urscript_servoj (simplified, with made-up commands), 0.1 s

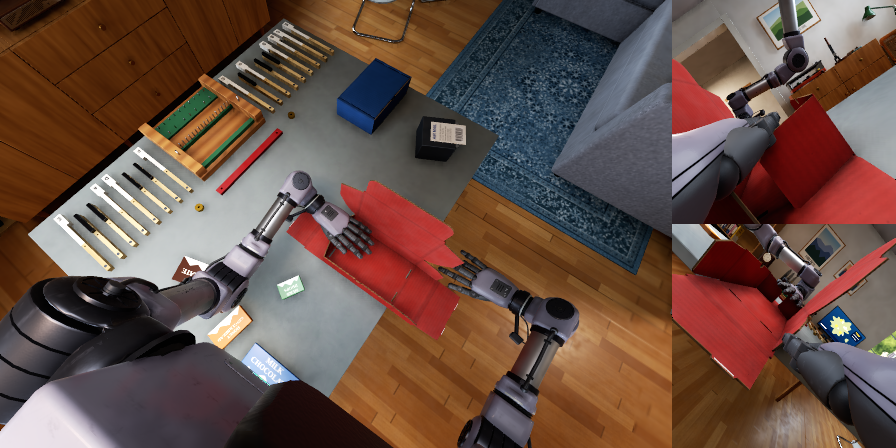R joints 13 21 81 76 -88 -93, 475 -250 751, 16 30 -94, 1 95 31, 29, tips 55 103 74, 30 141 100, 5 153 102, -20 140 103, -44 122 85. L joints 5 8 93 76 -100 -82, 375 117 764, -11 -48 -87, 7 87 -49, 27, tips 48 -106 74, 30 -143 97, 5 -153 102, -20 -145 97, -44 -122 85. Torso joints 598. Base. Camera 205 29 1523, 27 17 -95, 55 -84 0
right: servoj([0.2302, 0.3696, 1.4210, 1.3252, -1.5284, -1.6153])
right: rq_move(179)
right: set_thumb([0.055, 0.103, 0.074])
right: set_index([0.030, 0.141, 0.100])
right: set_middle([0.005, 0.153, 0.102])
right: set_ring([-0.020, 0.140, 0.103])
right: set_little([-0.044, 0.122, 0.085])
left: servoj([0.0843, 0.1454, 1.6256, 1.3259, -1.7513, -1.4228])
left: rq_move(183)
left: set_thumb([0.048, -0.106, 0.074])
left: set_index([0.030, -0.143, 0.097])
left: set_middle([0.005, -0.153, 0.102])
left: set_ring([-0.020, -0.145, 0.097])
left: set_little([-0.044, -0.122, 0.085])
set_torso([0.598])
set_base([0.000, 0.000, 0.0000])

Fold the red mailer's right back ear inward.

right: servoj([0.1639, 0.3853, 1.5004, 1.3533, -1.5254, -1.6941])
right: rq_move(180)
right: set_index([0.030, 0.144, 0.096])
right: set_ring([-0.020, 0.145, 0.097])
left: servoj([0.0703, 0.1374, 1.5969, 1.3235, -1.7397, -1.4495])
left: rq_move(179)
left: set_thumb([0.051, -0.104, 0.074])
left: set_index([0.030, -0.144, 0.097])
set_torso([0.597])
set_base([0.000, 0.000, -0.0001])
